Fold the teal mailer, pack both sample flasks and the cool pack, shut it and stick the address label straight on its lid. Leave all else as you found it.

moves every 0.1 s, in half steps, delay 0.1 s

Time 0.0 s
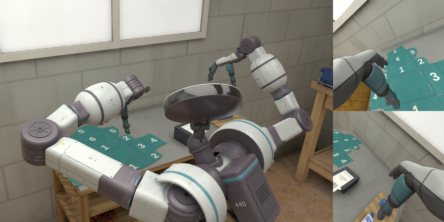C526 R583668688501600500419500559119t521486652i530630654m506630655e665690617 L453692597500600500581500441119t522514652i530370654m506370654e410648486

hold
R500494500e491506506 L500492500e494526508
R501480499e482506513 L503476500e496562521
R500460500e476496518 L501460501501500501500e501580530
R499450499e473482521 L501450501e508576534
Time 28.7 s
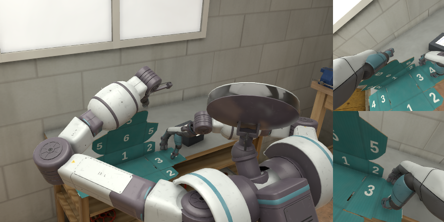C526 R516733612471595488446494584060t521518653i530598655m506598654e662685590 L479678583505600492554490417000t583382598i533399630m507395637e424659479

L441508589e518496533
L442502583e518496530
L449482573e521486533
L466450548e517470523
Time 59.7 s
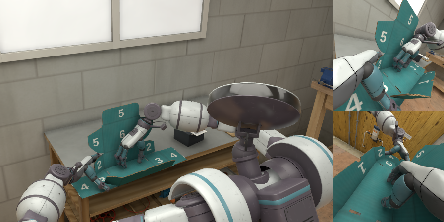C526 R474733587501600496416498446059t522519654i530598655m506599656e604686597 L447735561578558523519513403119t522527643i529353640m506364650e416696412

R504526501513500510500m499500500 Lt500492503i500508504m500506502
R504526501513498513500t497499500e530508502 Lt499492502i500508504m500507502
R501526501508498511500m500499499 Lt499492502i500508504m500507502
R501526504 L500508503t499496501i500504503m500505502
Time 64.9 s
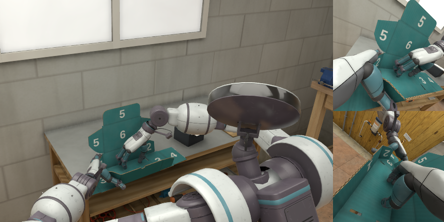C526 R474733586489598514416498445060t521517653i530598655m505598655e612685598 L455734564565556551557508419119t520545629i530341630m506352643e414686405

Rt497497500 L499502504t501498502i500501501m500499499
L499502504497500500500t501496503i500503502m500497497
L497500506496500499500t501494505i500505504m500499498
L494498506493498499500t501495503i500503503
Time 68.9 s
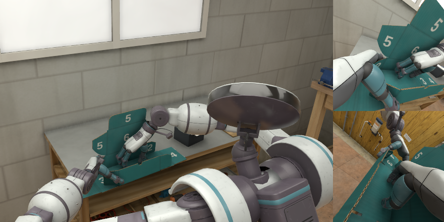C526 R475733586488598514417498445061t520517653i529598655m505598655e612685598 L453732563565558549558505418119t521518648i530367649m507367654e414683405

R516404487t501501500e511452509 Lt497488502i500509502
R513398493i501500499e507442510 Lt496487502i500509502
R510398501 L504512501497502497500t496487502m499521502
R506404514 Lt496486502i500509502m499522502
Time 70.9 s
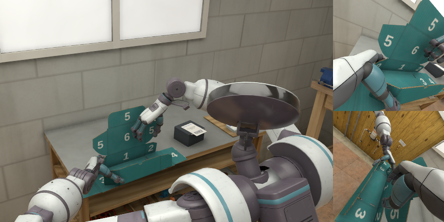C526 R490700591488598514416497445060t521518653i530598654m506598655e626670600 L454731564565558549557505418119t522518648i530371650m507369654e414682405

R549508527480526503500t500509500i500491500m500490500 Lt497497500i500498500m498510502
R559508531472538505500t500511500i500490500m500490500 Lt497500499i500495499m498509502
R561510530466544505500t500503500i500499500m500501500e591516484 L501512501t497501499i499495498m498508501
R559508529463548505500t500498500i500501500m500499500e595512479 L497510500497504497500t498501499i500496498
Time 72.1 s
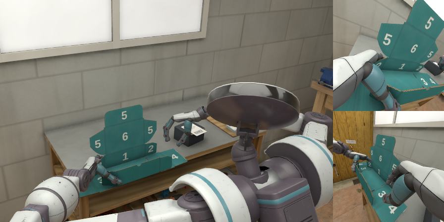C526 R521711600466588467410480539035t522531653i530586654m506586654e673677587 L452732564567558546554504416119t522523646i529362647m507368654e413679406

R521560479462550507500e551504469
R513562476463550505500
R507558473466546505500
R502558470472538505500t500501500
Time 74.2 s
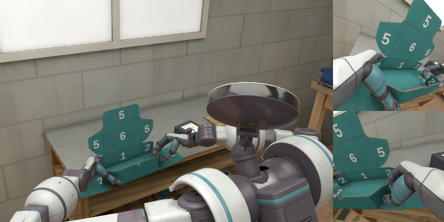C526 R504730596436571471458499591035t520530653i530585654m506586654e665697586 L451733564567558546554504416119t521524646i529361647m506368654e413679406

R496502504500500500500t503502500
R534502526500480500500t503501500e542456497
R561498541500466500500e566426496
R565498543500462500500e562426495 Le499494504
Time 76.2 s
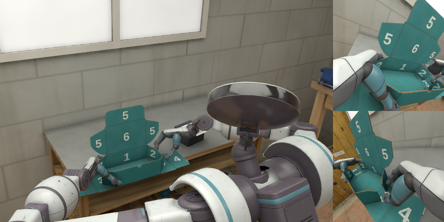C526 R508730599458571443418498558035t521530653i529586655m506585654e663690589 L452733564568558545553503415119t520525645i529361647m507370655e413678407

R482502482500538500500
R482502482500538500500t501500500
R480502480500538500500
R477500480500540500500
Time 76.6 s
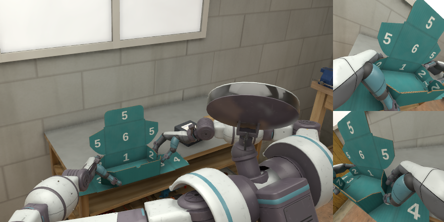C526 R505730596446571455435499576033t520531653i530584654m506585654e665688588 L452733563568558545553503415119t519525645i529361647m506369654e413678406

R480500486501536501500i500502501e482542496
R487500493501522501500t502499500
R493500499 Lt501498500i501501500m500506501
Ri500502500
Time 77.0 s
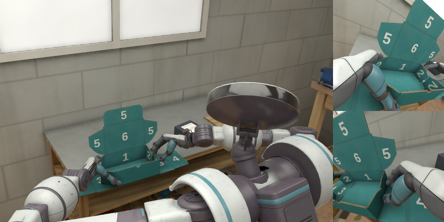C526 R501730593437571469454498589034t520531653i530585655m506585654e663695587 L451733564568558545554503416119t520525645i529361647m506368654e413678406

Rt502499501
Rt502499501 Li500501500m500507501
Lt499495502i499505502m500509501
Lt498490503i499509503m500512501
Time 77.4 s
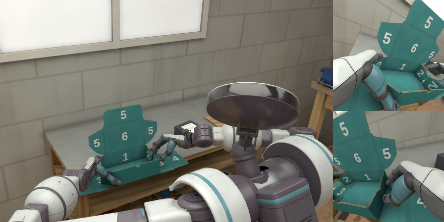C526 R501730593436571469454498589034t521531653i530585655m506585654e663695587 L451733564567558545554503416119t521525645i530362647m506369654e413678406

Li500509503
Lt498489503m500514501
R517500511 Li500506502
R541500524
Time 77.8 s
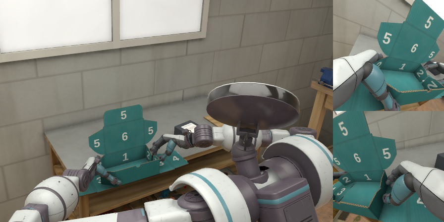C526 R501730593436571469454498589035t522531654i530586655m506585654e663695587 L451733563568558545554503416119t520522646i530367649m506368654e413678406

R554498523513490496500t500500499 L500500503500498500500m501515502
R549494505531474492500t499500499i500499500 L497500506500496500500
R541490490544462488500 L496500507500494500500
R540488486550460485500t499500500 L493500507500494500500
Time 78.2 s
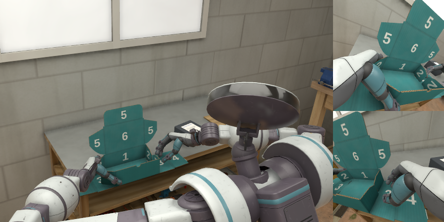C526 R510729596441575471448491585035t523530653i530586655m506585654e671690585 L452733564567558546555503416119t521522647i530366649m506368654e413678407

R541490485550460485500e530446496 L496500504499494499500i500507503m500516502
R541490482547458485500e531448495
R543490483547458485500e528454492
R541490482547458485500e527458490
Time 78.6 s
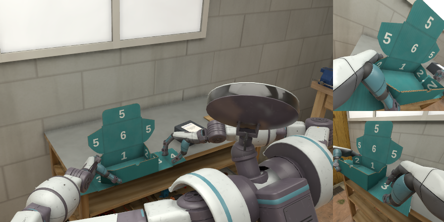C526 R519728594456588485425472560035t522530653i530585655m506585654e677681584 L451733565566558548558503418119t521522647i530366649m506368654e413680407

R543492483547460485500
R543492483547460485500 L500502500500500500500
R544494482548458486500
R543494480548458486500
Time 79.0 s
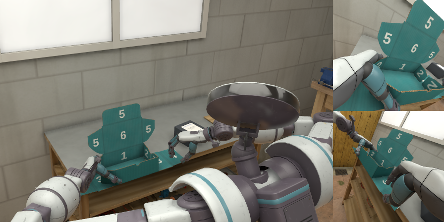C526 R528726591467594505409466525035t522530653i530585655m506585654e683673581 L451733565566558549558503418119t521522647i530366649m506368654e413680407

R543500483547458485500
R543506483547460485500
R537520489547460485500
R530532493548460483500
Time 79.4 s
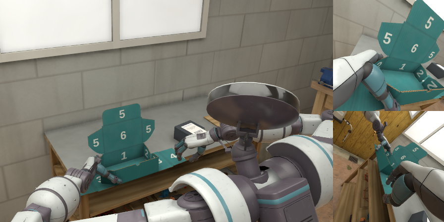C526 R537726589471591528404473487035t522530653i530585655m506585654e690669578 L451733565566558549558503418119t521522647i530366649m506368654e413680407

R516542499548458483500
R506548503547460485500
R499536504534470489500
hold
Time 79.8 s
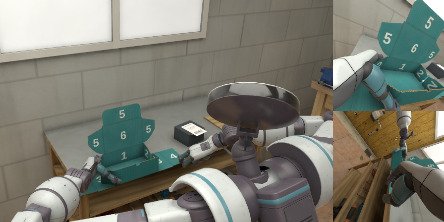C526 R541733589469581549411493455035t522530653i530585655m506585654e691669577 L451733565566558549558503418119t521522647i530366649m506368654e413680407

hold
R500500500
R500502500500500500500
hold
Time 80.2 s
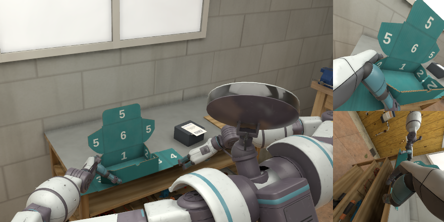C526 R541735589468578553414499449035t522530653i530585655m506585654e690669577 L451733565566558549558503418119t521522647i530366649m506368654e413680407

hold
R499520501510492496500e494500506
R499538504521482493500e489504508
R494548511528476492500e482506513
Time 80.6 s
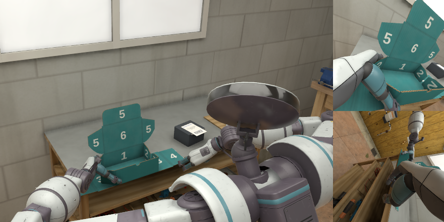C526 R540738589467577555416502446035t522530653i530585655m506585654e689669578 L451733565566558549558503418119t521522647i530366649m506368654e413680407

R490542518528476492500
R484528527528478492500 Li500508502m501517501
R480514534528478492500
R477504539521482493500
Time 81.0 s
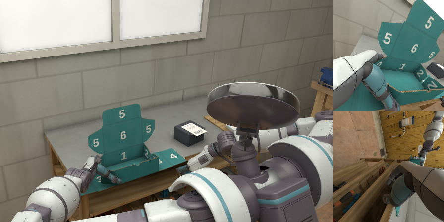C526 R538744594461566564426519435035t522530653i530585655m506585654e685670581 L451733565565558549558503418119t521522647i530366649m507368654e413680407

R476496538514488494500
R479464530504492499500
R483430517499492501500
R487414507491488506500e504454499
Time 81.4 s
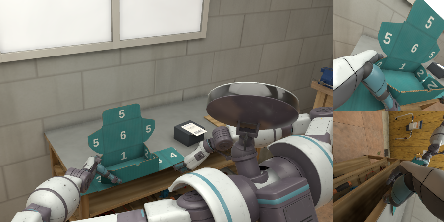C526 R533740601457562565433526430033t524532653i530585655m506585654e680668584 L450733565565558549558503418119t521522647i530367649m507368654e413680407

R487418504487484507500
R483426500477484511500
R477430494470488513500m499500500
R475440491470492513500 L500504500
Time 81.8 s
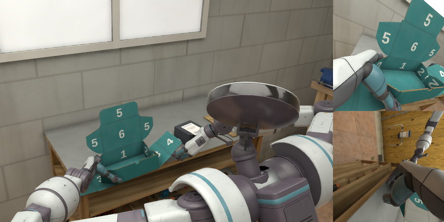C526 R530725600447566553439514422034t522531653i530585655m506586654e681661583 L450732565566557549558503419119t523522647i530366649m507368654e413680407

R475456489473494510500
R475466489476496507500
R475468489476496507500e484502510
R473472487476498504500
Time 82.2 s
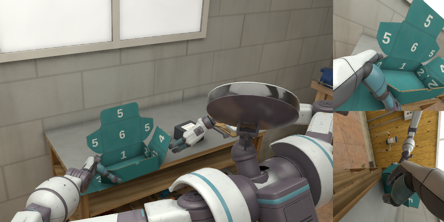C526 R525716598441571539442497419034t522531653i530585655m506585654e680662584 L450733565566558549558503419119t523522647i530366649m507368654e413680407

R473476487475500503500
R472478483475500500500
R472480486475502500500
R469480486476506498500
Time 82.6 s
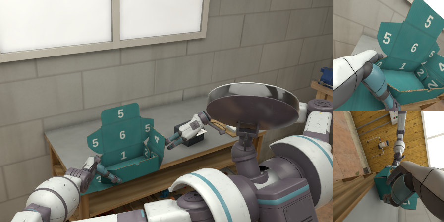C526 R519711594440576525443482420034t522531653i530585655m505585654e675662587 L450733565566558549558503418119t522522647i530367649m507368654e413680407

R465482490476508496500
R463484491477510494500e466484517
R463486491477510494500
R465488496479510493500m500501501
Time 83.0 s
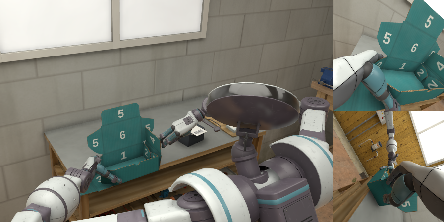C526 R513708592444581516437471428034t522531653i530585655m505585654e668661590 L450733565566558549558503418119t522522647i530366649m507368654e413680407

R465492501480510491500
R466492505483510491500
R466496505484510493500m501501500
R460506497489506497500
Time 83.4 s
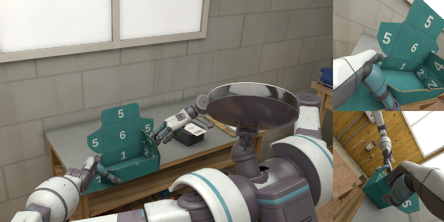C526 R506706591450586508431465437034t522531653i530585655m506585655e661658594 L450733565566558549558503418119t522522647i530366649m507368654e413680407

R458520488493500504500e462516513
R469536489490494515500e476548507
R483544497487490524500i500504501m499500500e496584499
R496550504483488528500i500504501e507612490
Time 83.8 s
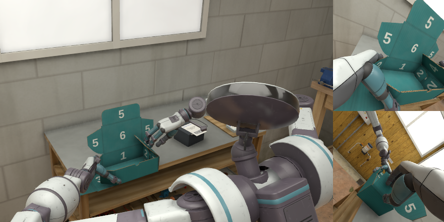C526 R499710590445584501433457439034t522531653i530584654m506586655e654662596 L450733565565558549558503418119t521522647i530366649m507368654e413680407

R501546507481488530500e507616484
R501538507486492525500e504592484
R501524504
R500508500499498504500i500497499
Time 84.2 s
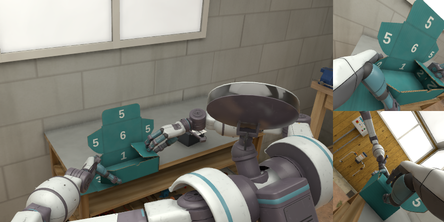C526 R498717590432572488447440441037t522530653i530589655m505586655e655682593 L450733565565558549558503418119t520522647i530366649m507368654e413680406

Ri500496499
R500504500i500495499
Ri500495499 Lt499493502i500505502m500513502
Ri500494499 Lt500498501i500502501m500504501
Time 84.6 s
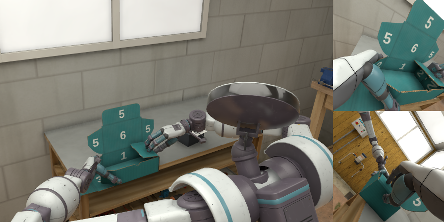C526 R498717590432572487448439441036t522530653i530589655m505586655e655684593 L450733565565558549558503418119t521522647i530366649m507368654e413680407

Lt500501500i500500499m500499500
Ri500493499 Li500500499
Lt500501499i500499499m500500499
Lt499500499m500500499
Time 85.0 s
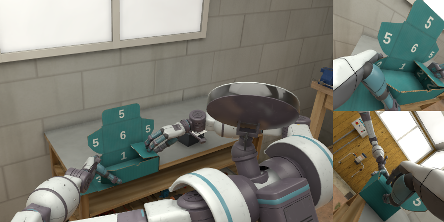C526 R498717590432572487448439441035t522530653i530586655m505586655e655684593 L450733565566558549558503418119t521524646i530365648m507366654e413680407

Ri501495499 Lt504503498i500497498m500498498
Lt500504497i500495497m500496497
Lt499504497i500495497m500496497
Lt495502497m500498499
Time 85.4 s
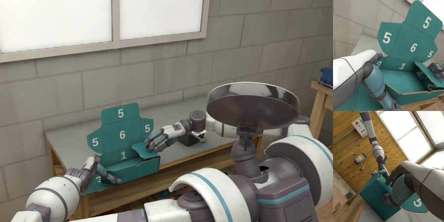C526 R498717590432572487448439441034t522530653i530584654m505586655e655684593 L450733565566558548558503418119t522528644i530361646m507363651e413680407

R501506501501500501500i500497499 Lt498501498
R501514501497498508500e500538492 Lt500500499i500500499m500501501
R500522503493496513500e499566484
R497522500497498503500i500498500e494552489 Lt502503499i500501500
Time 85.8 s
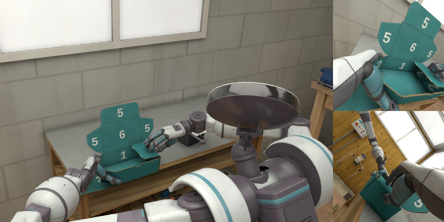C526 R498718590429569485450436441034t522530653i530584654m505586655e655686593 L450733565566558548558503418119t520526643i530359644m507362651e413680407

R496512496506502492500e497512497
R494506491513506485500i499498500e499486504 Li500501501
R494508491513508482500e499476507 Lt502502499i500501501
R494512491514510477500e493460513 Lt502502499i500501501
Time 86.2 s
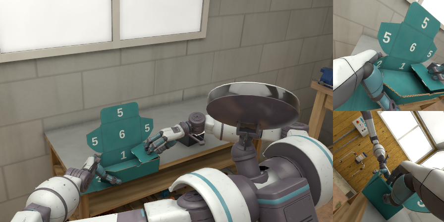C526 R497720589433573489446441440035t522530653i530584654m505586655e654692591 L450733565566558548558503418119t521528642i530359644m507362651e413680407

R493510493516510476500e489442517 Lt502502499
R493512493516510476500e487430518 Lt502502499i500502501
R494514491516510476500i501499500
R496516493516510473500 Lt501503500
